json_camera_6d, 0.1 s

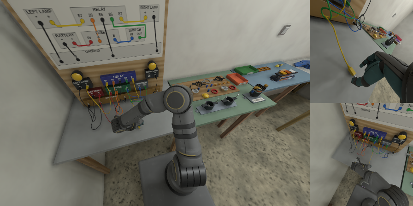R -111 152 700, -10 55 83, 81 -43 39, 23, tips 12 14 104, 12 64 105, 6 36 62. Base. Head -15 48. Camera 668, 0 -67 -74
{"arm": {"position": [-0.111, 0.152, 0.700], "rotation": [-0.572, -0.714, 0.405, 0.814, -0.433, 0.386], "gripper": 0.023, "thumb": [0.012, 0.014, 0.104], "index": [0.012, 0.064, 0.105], "middle": [0.006, 0.036, 0.062]}, "base": [0.000, 0.000, 0.000], "head": [-0.260, 0.839]}

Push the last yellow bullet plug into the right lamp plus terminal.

{"arm": {"position": [-0.111, 0.156, 0.704], "rotation": [-0.572, -0.714, 0.404, 0.814, -0.433, 0.388], "gripper": 0.023, "thumb": [0.013, 0.015, 0.104], "index": [0.013, 0.065, 0.105], "middle": [0.006, 0.036, 0.062]}, "base": [0.000, 0.000, 0.000], "head": [-0.259, 0.839]}
